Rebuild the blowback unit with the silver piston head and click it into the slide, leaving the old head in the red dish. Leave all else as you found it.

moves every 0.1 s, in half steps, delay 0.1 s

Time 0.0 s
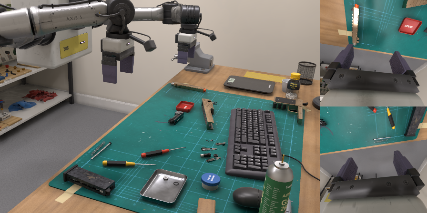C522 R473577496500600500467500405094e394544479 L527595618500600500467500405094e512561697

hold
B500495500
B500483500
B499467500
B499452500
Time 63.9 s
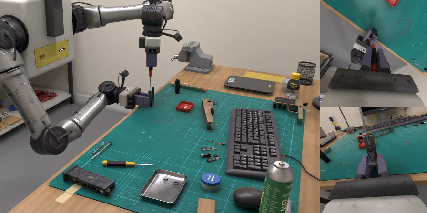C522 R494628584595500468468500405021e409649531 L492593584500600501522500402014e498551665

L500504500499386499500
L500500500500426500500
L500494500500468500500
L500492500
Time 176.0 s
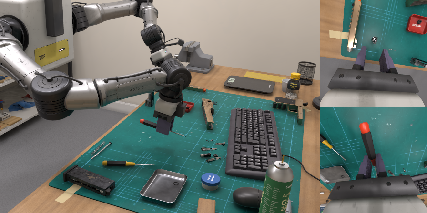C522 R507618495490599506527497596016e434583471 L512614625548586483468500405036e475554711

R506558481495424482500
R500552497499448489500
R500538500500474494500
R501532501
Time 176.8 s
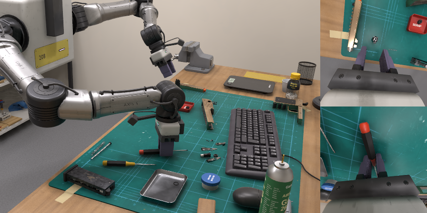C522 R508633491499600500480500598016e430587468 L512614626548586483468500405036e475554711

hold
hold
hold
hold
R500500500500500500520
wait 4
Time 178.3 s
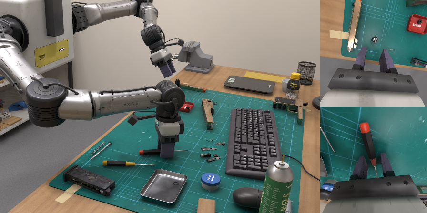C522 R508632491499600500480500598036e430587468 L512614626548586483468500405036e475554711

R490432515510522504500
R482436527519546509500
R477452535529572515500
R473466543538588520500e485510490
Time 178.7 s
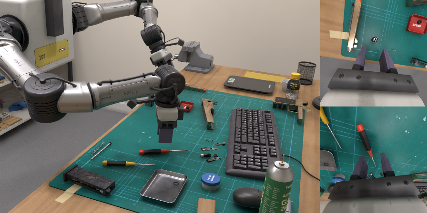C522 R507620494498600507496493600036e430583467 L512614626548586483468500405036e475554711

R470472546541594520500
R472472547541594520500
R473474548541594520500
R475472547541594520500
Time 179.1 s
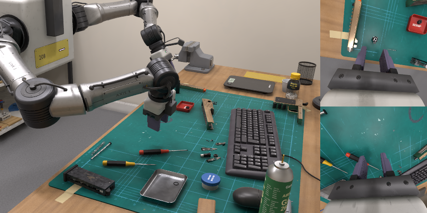C522 R501614503498593536557472577036e425587464 L512614626548586483468500405036e475554711

R476472545541594520500e443526471
R477472544541594520500e439522470
R477472541542594519500e439520473
R477472541542594519500e442516475
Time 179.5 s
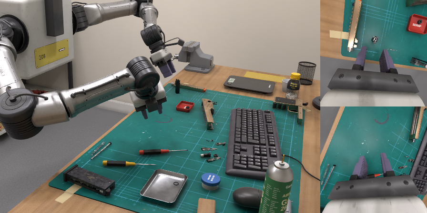C522 R496608512518581556594469516036e414592459 L512614626548586483468500405036e475554711

R478472540541592520500
R481474539541588517504
R483478541538584512500e470540503
R484482545536578502500e483578528
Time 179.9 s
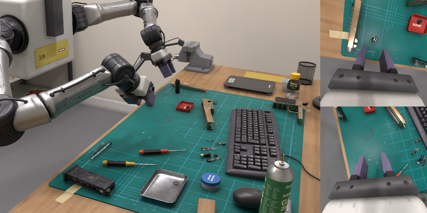C522 R492602521546568557584486448036e404595454 L512614626548586483468500405036e475554711

R486488555531568482500e489594543
R490490560523558465500e491596553
R488490562517550456500e498610575
R490490560517550456500e501628605
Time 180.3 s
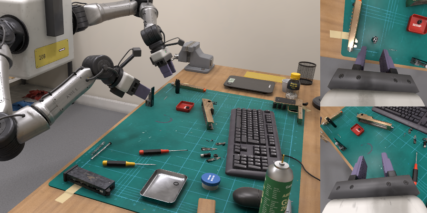C522 R489599531576551540549495413040e401612461 L512614626548586484468500405036e475554711

R491492559517550456500e500630630
R491494561516550458500
R489506573510550464500
R487516587507548471500
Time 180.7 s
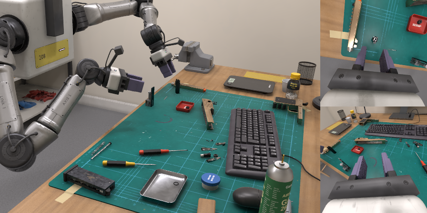C522 R486597543597521514515496401040e400637486 L512614626548586484468500405036e475554711

R491528598502544480500
R494534604499538489500e489544661
R494538604497536492500e491524644
R492540603497534492500e491512631
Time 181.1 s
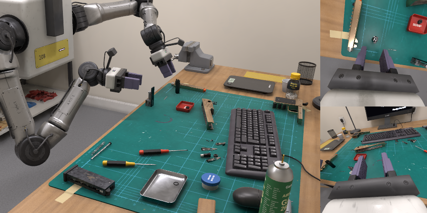C522 R484602562599506484484500401040e398652521 L512614626548586484468500405036e475554711

R492546600498534493500e487504617
R493556590498530493500e489498597
R498574565498520496500e484500555
R502590537e480506514
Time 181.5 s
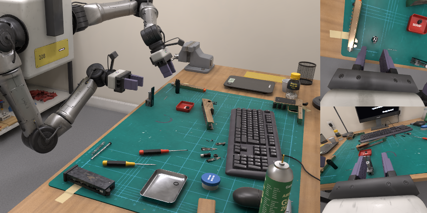C522 R483611582592501462462500408040e396653545 L512614626548586484468500405036e475554711

R504580514e483506493
R500558506
R502526504
R501510501
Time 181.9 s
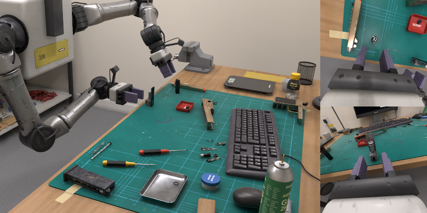C522 R483627587591500458458499409040e393654547 L512614625548586483468500405036e475554711

hold
hold
hold
hold
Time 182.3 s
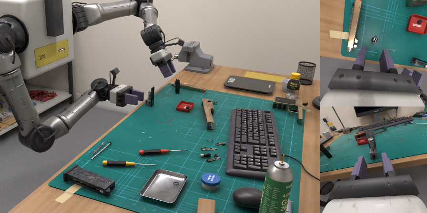C522 R483628587591500458458500409040e392654546 L512614626548586483468500405036e475554711

L500500500
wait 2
R511498496 L507512498
R521498492 L515524495
R529498488 L521530492
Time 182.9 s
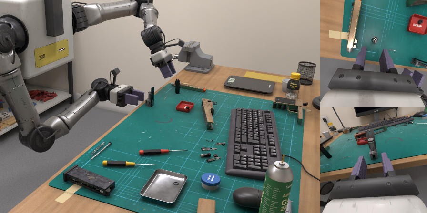C522 R484628587591500459459500409040e393654546 L513616625548586484468500405036e475554711

R530498487 L521532492501502501500
R528500490501498499500 L518532495
R521500492501498499469 L515530495
R512500495 L514526496
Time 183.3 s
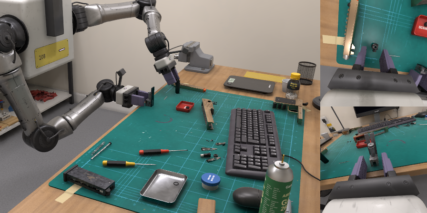C522 R490628585591500459459500409040e396653546 L517622624547587484467500406036e478556707

L511522496
R500500500 L507512498
hold
L500500500
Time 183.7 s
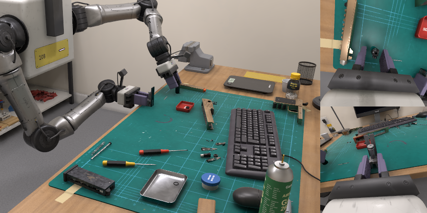C522 R491628584591500459459500409021e397653545 L519626623547587484467500406036e480558706

L500500500500500500471
hold
hold
hold
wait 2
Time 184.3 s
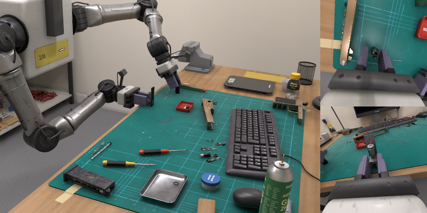C522 R491628584591500459459500409020e397653545 L519626623547587484467500406024e480558706

hold
hold
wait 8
L500480500e497484503
L499456499
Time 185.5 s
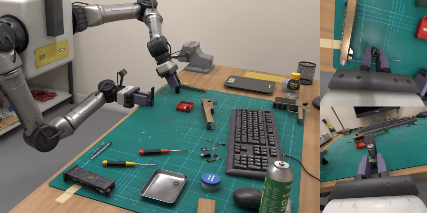C522 R491628584591500459459500409020e397653545 L519626623547587484467500406016e480558706

L497428495
L488414487
L465424464500502500500
L442450438500506500500e525466463
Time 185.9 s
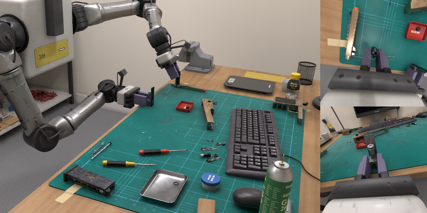C522 R491628584591500459459500409020e397653545 L518613622547587484467500406016e478553707

L430472422500508500500e539466438
L425482418500508500500e544468426
L423484418500508500500e545474419
L424486420500508500500e544478411
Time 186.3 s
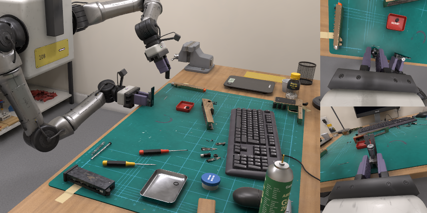C522 R491628584591500459459500409020e397653545 L505605608547587482463500407016e485546696

L432494416e543476397
L445502417499504501500
L465506431
L480506453
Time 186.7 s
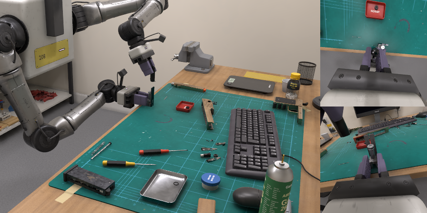C522 R491628584591500459459500409020e397653545 L491604591546587480459500409016e494542676

L493504478
L498502493
hold
hold
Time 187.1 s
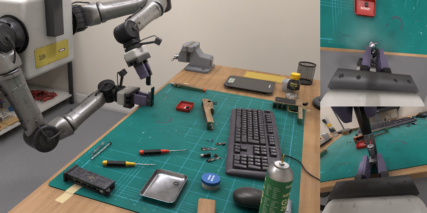C522 R491628584591500459459500409020e397653545 L489605585545587479459500409016e496542668

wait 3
L500508500
L499518501
L500522500501500499500
L501520501
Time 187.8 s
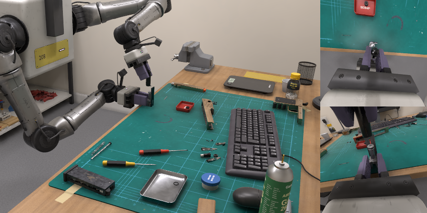C522 R491628584591500459459500409020e397653545 L489606585545587479459500409016e496543668

L503516500
L503514500
L505508497
L508504497
